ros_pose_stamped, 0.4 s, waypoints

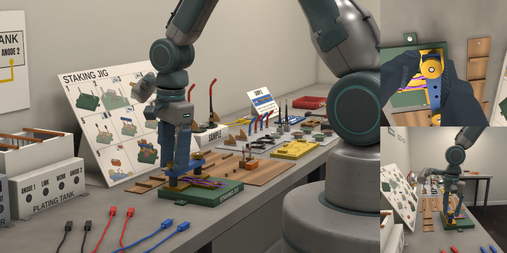R 497 129 76, 9 0 -100, 99 7 9, 35. Base. Camera -689 866 454, 81 -55 -21, -56 -83 -1
pose: {position: {x: 0.4973, y: 0.1295, z: 0.0765}, orientation: {x: 0.680, y: 0.732, z: 0.029, w: 0.033}}
gripper: {position: 0.0350}
base: {forward: 0.0000, left: 0.0000, turn_left: 0.000}

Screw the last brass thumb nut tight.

pose: {position: {x: 0.4893, y: 0.1432, z: 0.0766}, orientation: {x: 0.260, y: 0.965, z: 0.044, w: 0.011}}
base: {forward: 0.0002, left: 0.0000, turn_left: 0.000}
